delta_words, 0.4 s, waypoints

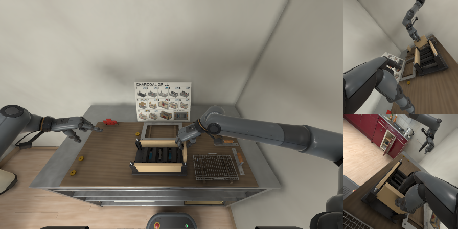R 65 517 293, -1 100 0, -100 -1 -3, 8, tips 17 34 122, 25 58 124, 6 58 124, -14 42 56. L -402 465 327, 29 95 14, -86 32 -40, 71, tips 17 13 122, 29 -105 124, 6 -44 75, -13 -40 66. Base. Head 0 45. Camera 695, 0 71 71, 100 0 0

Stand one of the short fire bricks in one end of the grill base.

R right 1 down 46 tipaway 0 close 8t505531484i499482493m500484492r500500500 L right 0 close 1t500499500i500500500m500500500r500500500 B500500500 E500501
